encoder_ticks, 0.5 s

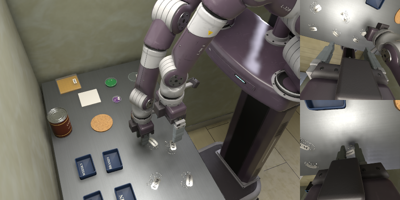R joints -21 53 43 63 -1 20 24, 442 -44 860, 0 0 -100, -3 -100 0, 29. L joints -19 28 20 107 0 26 19, 408 72 1054, 0 0 -100, 0 -100 0, 94. Torso joints 861. Camera 712 522 1764, -31 -59 -74, -89 46 1
1809,2654,2541,2769,2038,2276,2317,29,1835,2367,2270,3260,2046,2343,2262,94,861

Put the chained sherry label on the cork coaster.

1810,2660,2543,2766,2044,2266,2309,29,1835,2367,2270,3260,2047,2344,2261,94,861
